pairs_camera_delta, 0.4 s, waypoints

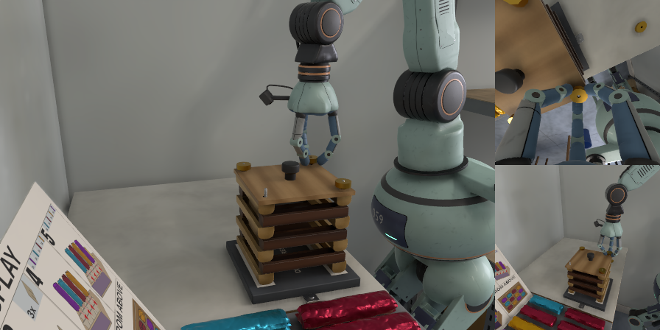R 125 -17 858, 0 95 31, 67 -23 70, 22, tips 0 -17 146, 16 12 148, -17 10 148. Base. Camera 444, 0 -95 -31

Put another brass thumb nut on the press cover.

position x=+1 y=-1 z=+1 rotation rx=+0.0 ry=-6.4 rz=-2.1 grip=+3 thumb thumb_x=+0 thumb_y=-2 thumb_z=+0 index index_x=+2 index_y=+1 index_z=+0 middle middle_x=-2 middle_y=+1 middle_z=+0 | base forward=+1 left=+0 turn_left=+0.0
